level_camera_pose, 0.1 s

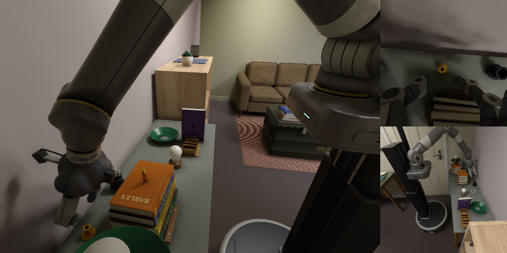R -260 393 310, -28 96 6, 12 -3 99, 41, tips 0 -33 176, 30 125 157, 0 31 178, -30 124 157. Base. Camera 510, 1 46 89, 100 -2 0
R435598327472596506512497599041t500500500i500500500m500500500r500500500 B500500500

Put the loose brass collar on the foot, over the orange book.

R432606327474597504514500599041i500499500m500501500r500501500
